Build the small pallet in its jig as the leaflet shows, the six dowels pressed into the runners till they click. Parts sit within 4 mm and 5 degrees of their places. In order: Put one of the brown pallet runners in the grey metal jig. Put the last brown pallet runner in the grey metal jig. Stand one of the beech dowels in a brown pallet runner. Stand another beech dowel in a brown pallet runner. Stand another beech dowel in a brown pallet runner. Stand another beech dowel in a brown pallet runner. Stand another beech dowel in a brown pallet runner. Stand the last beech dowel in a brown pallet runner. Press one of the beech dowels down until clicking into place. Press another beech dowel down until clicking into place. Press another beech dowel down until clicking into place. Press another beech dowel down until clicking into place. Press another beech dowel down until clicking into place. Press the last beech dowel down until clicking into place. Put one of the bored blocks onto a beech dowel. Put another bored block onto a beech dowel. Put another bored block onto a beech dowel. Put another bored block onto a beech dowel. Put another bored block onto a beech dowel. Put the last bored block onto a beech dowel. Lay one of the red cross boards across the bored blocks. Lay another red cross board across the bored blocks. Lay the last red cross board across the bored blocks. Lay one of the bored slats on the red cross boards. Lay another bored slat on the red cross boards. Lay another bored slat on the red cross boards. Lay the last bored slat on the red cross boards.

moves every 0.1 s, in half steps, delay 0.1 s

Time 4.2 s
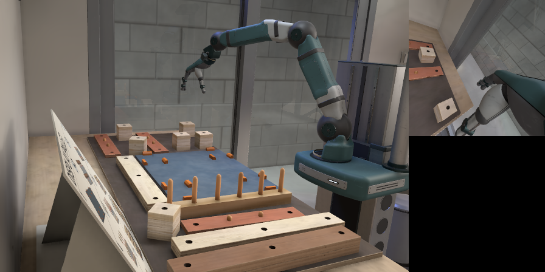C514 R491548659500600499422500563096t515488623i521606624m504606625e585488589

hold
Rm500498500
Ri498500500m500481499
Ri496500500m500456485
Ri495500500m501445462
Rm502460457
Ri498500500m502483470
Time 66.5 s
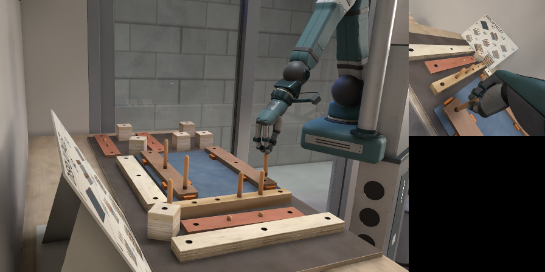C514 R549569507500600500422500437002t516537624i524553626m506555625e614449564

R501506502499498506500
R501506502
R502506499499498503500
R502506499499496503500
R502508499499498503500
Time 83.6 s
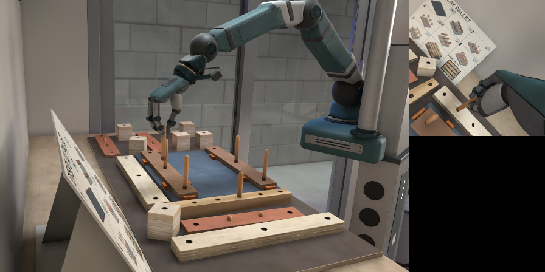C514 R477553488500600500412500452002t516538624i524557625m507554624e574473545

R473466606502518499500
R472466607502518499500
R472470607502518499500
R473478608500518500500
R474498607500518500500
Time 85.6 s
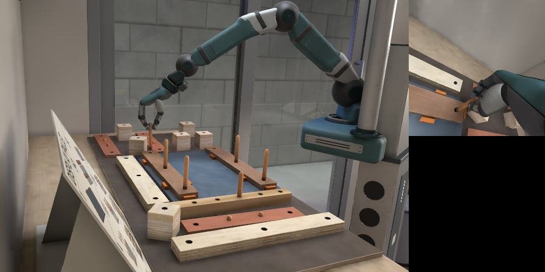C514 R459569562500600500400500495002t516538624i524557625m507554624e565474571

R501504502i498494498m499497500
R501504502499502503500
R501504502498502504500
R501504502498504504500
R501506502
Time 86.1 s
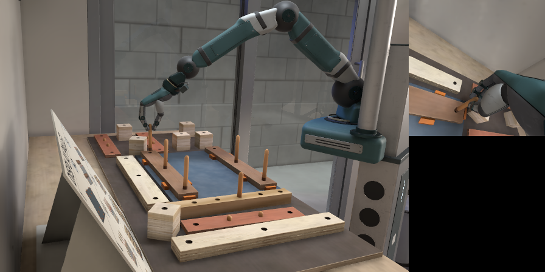C514 R459570562498600499400498497002t515538624i524557625m506553625e565474572

R501508502498502501500
R501510502
R500510500
R500510500
Ri499493498
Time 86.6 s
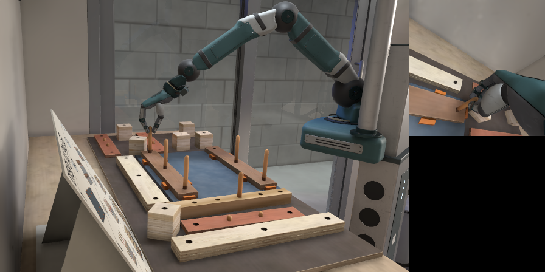C514 R459572562497600498400497498002t515538624i524557625m506553625e565475572

hold
hold
R500504500t500504499i499497499m500499499
Rt500501500i499500500m500500501
R500502500t500498500i500503500m500502500
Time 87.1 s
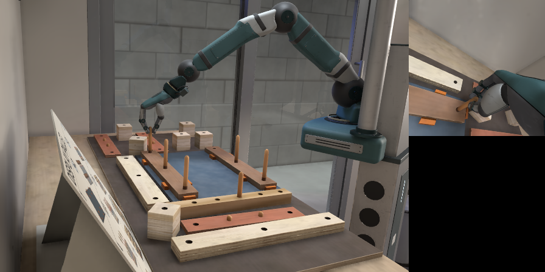C514 R459573562497600498400497498002t515538624i524557626m506553625e565475572

R500496500t500496500i500504500m500505500
R500474500t500489500i500511500m500515500
R503450498m500515500
R516440481500496500500t500494500i500505500m500509500
R531444460500492500500m501502500
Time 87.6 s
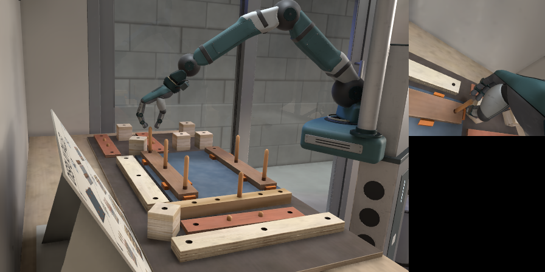C514 R460566562497600498400497498025t515527624i524568626m506567625e567473572

R550466436502488499500
R563486419502484499500
R569498410501482497500
R570500408501482497500
R570502408502480499500
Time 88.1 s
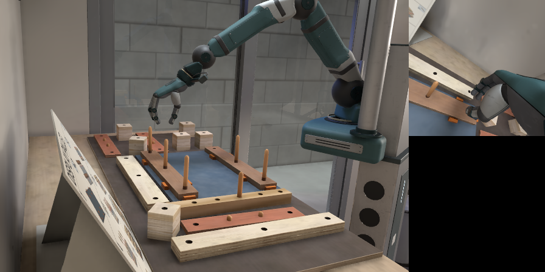C514 R474560544498600498401498485026t515527624i524568626m507568625e577464567

R572502407502480499500
R571504405501480497500
R571506405501480497500
R571508405500478500500
R571508405500478500500
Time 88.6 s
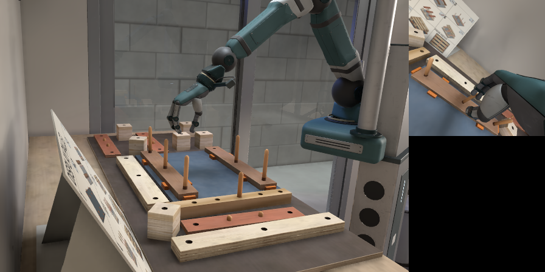C514 R492561521499600499406498467026t515527624i524568626m507568625e586460560

R572510404501476497500
R572510404501476497500
R571510405500476500500
R573510406500476500500
R573510406501476497500
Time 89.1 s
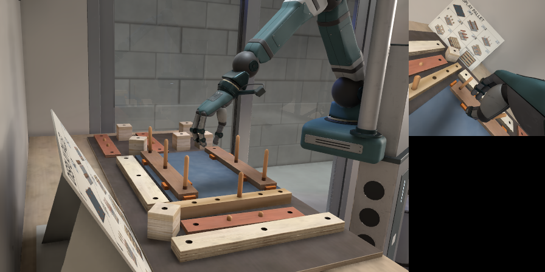C514 R509564497499600499415499447026t515527624i524568626m507568625e592458554

R572510407501478497500
R568514409499478498500
R565522418500480500500
R547536443500486500500
R525550468500492500500
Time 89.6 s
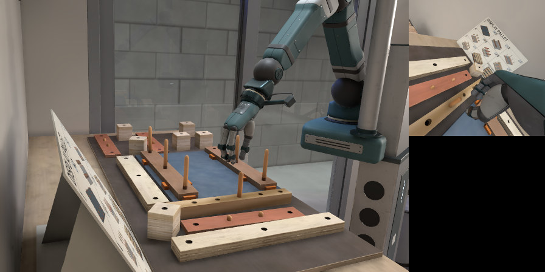C514 R526568476500600500427500432026t515527624i524568626m507568625e595459545

R510554487
R504546495
R503526498
R503510501
hold
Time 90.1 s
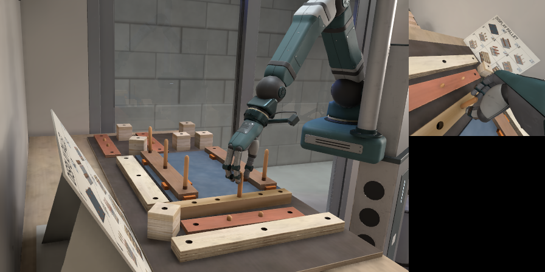C514 R528579473500600500428500430026t515527624i524568626m507568625e591464540

hold
Rt500504500i500494500m500495500
hold
Rt500504501i500494500m500494500
Rt500503501i500494500m500494500
Rt500504500i500494500m500494500
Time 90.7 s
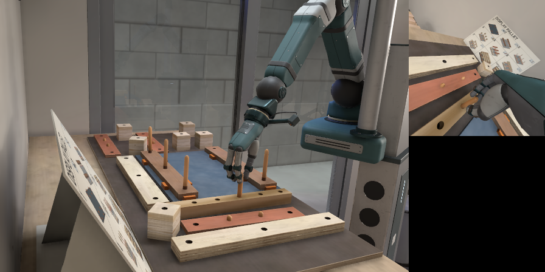C514 R528579473500600500428500430017t515530624i524562626m507563626e591464539

Rt500506500i500493500m500494500
Rt500506500i499493500m500494500
Rt500506500i499494500m500494500
Rt500504499i499497499m500498499
Rt501508497i499496498m499497498
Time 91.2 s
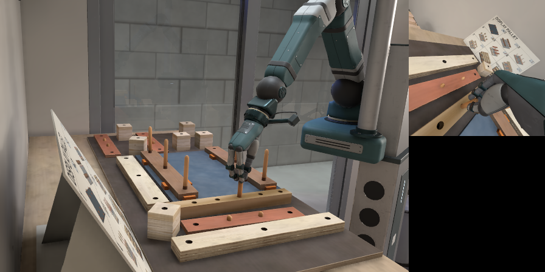C514 R528578473500600500428500430005t515535626i524554627m507555626e591464540

Rt501512495i499496497m499496496
R500500500i499498498m499496498
R500496500t501509497i499498498m500497498
R500474500t501507498i499496498
R499450503
